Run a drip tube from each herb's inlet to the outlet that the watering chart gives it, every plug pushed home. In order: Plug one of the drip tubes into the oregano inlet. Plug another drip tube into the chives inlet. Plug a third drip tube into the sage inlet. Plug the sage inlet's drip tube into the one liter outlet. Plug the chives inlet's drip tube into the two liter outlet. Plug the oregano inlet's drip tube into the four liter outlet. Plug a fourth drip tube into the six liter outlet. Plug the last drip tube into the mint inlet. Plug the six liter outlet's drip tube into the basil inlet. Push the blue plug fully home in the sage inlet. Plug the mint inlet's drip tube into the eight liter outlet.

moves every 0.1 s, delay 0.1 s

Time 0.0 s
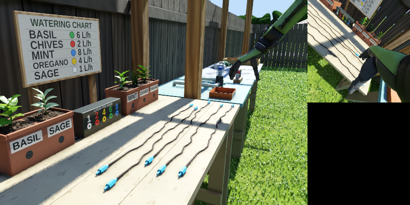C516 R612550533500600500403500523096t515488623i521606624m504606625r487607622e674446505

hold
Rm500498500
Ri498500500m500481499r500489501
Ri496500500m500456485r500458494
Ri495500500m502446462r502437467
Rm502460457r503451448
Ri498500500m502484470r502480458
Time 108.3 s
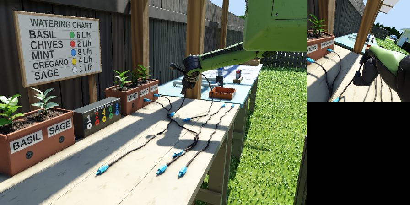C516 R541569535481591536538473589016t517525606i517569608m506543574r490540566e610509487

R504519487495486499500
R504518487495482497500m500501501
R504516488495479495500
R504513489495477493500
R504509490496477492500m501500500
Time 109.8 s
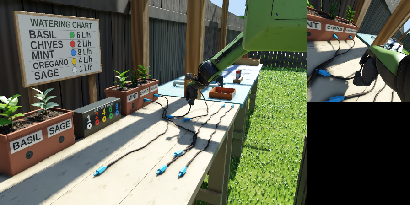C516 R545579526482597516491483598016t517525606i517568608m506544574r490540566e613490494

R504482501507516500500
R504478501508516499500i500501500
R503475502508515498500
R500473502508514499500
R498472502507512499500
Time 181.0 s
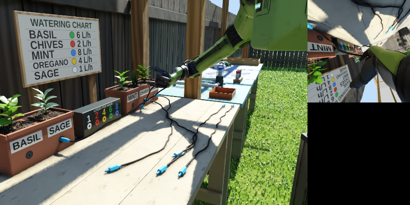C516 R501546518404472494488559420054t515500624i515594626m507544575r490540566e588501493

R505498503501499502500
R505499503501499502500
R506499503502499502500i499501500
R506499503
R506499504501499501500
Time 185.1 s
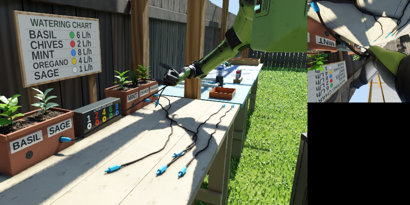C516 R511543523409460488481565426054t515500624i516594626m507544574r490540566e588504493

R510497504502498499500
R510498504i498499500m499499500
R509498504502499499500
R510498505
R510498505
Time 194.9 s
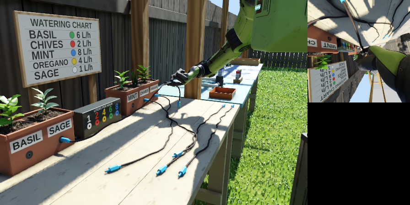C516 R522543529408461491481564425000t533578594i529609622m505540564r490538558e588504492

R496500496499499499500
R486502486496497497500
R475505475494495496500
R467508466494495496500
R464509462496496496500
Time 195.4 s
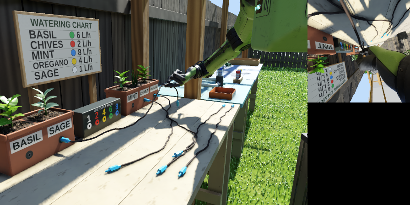C516 R518543525408463489485561422000t533578594i529610621m505540564r490538558e589503492

R463509461498499496500
R461509462500501495500
R459508464502504495500
R457507465504507494500
R457505465505510493500
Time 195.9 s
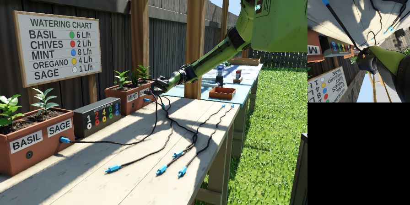C516 R496549504405470490490559420000t533578594i529610621m505540564r490538558e590503492

R460503466507512492500
R466501470508514491500
R474500475508515491500
R482498481508516491500
R489497487508516491500
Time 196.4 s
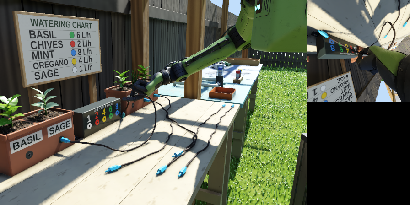C516 R477551490402481507482568429000t533578594i529610621m505540564r490538558e590502493

R496497493508515491500
R501498499508515491500
R505498504507516491500
R508498509507516492500
R510499513508516492500
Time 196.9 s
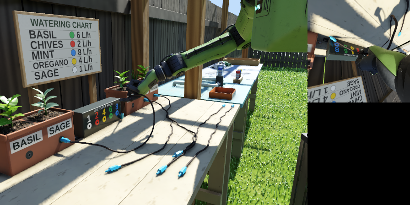C516 R475550487407495535476582447000t533578594i529610621m505540564r490538558e590501493

R512499516508516492500
R514498518507516493500
R515498519506516493500
R516498520506517494500
R516499521506518495500
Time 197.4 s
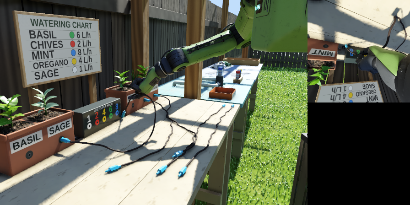C516 R482549496420501560475591466000t533578594i529610621m505540564r490538558e589501494

R516499520505519496500
R514500519503519497500
R512502517501519498500
R509504514499519498500i500500501
R507508509496519499500
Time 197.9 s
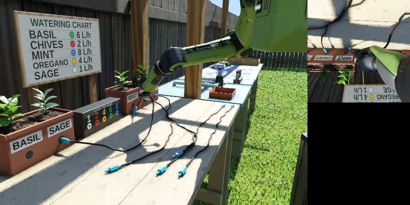C516 R490549507441501581474594480000t533578594i529610621m505540564r490538558e589509489

R505512504494519500500
R503516498492518500500
R502519492490516499500
R502523485489515498500
R502524479488514497500
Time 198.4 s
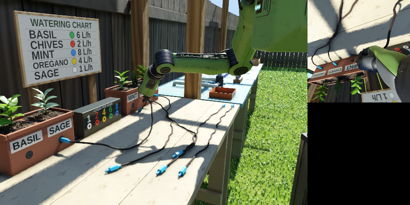C516 R494557509474513596469593479000t533578594i529610622m505540564r490538558e582527478

R502523473487514496500
R502522469487513494500
R503519466487512493500
R504516466488511491500
R504512466488509491500
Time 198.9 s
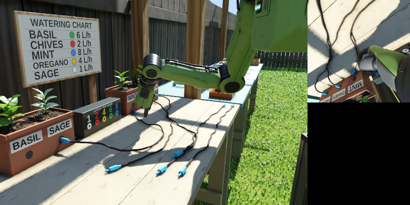C516 R497570495500536593470589466000t533578594i529610622m505540564r490538558e571540462

R503509468490508491500
R502506472491506492500
R501503480494504494500
R500501490497502496500
R500500497499501499500
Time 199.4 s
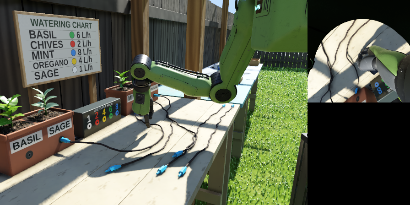C516 R499575479517550585478586454000t533578594i529610622m505540564r490538558e562545451

hold
hold
hold
hold
Rt500496506i499500500
Rt498478520i495499501m500501502r500500501
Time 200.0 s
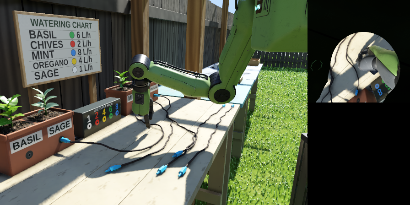C516 R499575479519550584478586453000t533578594i529610622m505540564r490538558e561545450

Rt491445532i490497502m501501505r500501503
Rt488429524i491496502m501502508r500501505
Rt486437508i492496501r500501505
Rt490459497m500502505r500502504
Rt494480496r500502503
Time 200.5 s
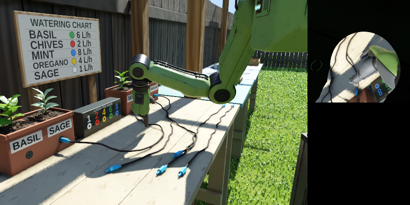C516 R499575479519550584478586453057t519501626i516605624m506542572r490539564e561545450

Rm500501502
Rt499501500i500499500
R500495502501502503500t500511501i500491501
R499487505503504507500t500512501i500488501
R497483508505506512500t500511498
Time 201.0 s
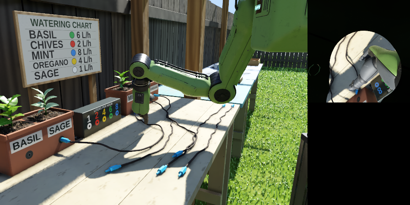C516 R499573479519550585475586455058t515496625i515595627m506543574r490541566e561545451

R496485512505508515500t500510493i500497497
R496489514505509516500t500512486i500494489
R495493515505509516500t500511485i500489483
R494495516504509517500t501511489i501490485
R494497516503509517500t501512495i501490492
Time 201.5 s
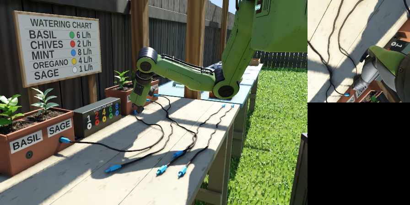C516 R496567486518547586446578469032t516515610i515579612m506543574r490541566e566542458

R494498516502509517500t501507498i502490498
R494500516501509517500i501494499
R493501516500509518500i501495500
R494502516499509518500
R494503517499508518500t500501500i500498500
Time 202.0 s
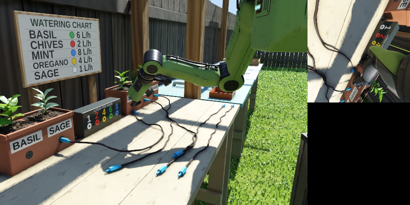C516 R493567494518551584420557482017t517524606i517568608m506543574r490541566e572538465

R494504517498507518500t500502500
R493505517497507518500i500497499m500500499r500500499
R493506518495507518500t500502500i500499500m500501500r500499500
R494508518494506518500t500502499i500498499m500500499
R495510519493504517500t500501500i500501500m500500501
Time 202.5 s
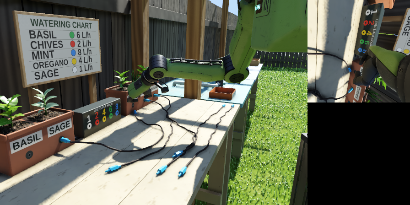C516 R489570504511561579404527492014t517526606i517566607m506544574r490540566e579531473

R495512518492503517500
R495515516491502516500r500501500
R497516513491500513500
R498516509493499510500
R499511505495499506500
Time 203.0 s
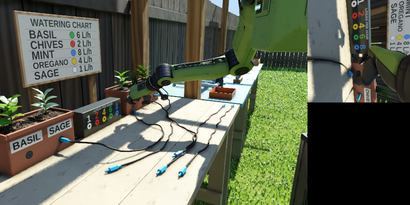C516 R487578512495573568400499494013t517527606i517567607m506543575r490540566e584525479

R500505501498499503500
hold
R500499500500500500500
R500500500
R499508500499501500500
R499520499497503499500
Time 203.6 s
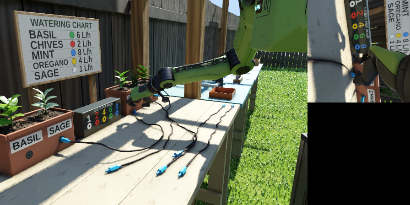C516 R486580512492575566400495493013t517527606i517567607m506543575r490541566e585525479

R498526499496504499500
R497526500497503499500
R497521501498502499500
R498517500498501499500t501501500
R499512500i500499500m500500499
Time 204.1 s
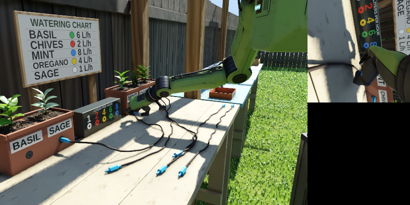C516 R485591512496578563400496498013t517527606i517567607m506543575r490541566e580532472

R500507500t500504499i500497499m500500498r500500498
R500503500t500501500i500499500m500500499r500499500
Rt500503499i500498499m500500499r500500499
Rt501505499i501496499m500500497r500500497
R500501500500501500500t501503499i500497499
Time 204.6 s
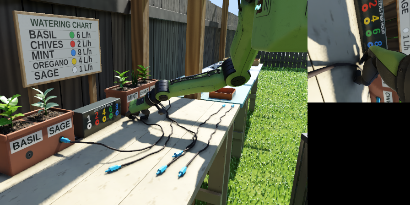C516 R485595512497579562400497499010t517529606i518565607m506543573r490540565e579534470

Rt502504499i501496499m500500497r500500497
R500500500t501504499i500496499m500500497r500500497
R502497497500500500500m500500497
R504494494t501503500i501497500m500500497r500501497
R508492488499501499500t500503500i500497500m500500497r500501497
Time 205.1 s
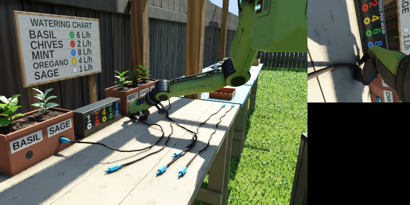C516 R486595512497579561400497499001t518536604i519559605m506543568r490540560e579534470

R511493483497502499500t500503500i500497500m500500497
R511496484497502499500t500501502i500498502m500500508r500499508
R506499491t500501502i500498502
Rt500501502i500497502
Rt499503501i500496501
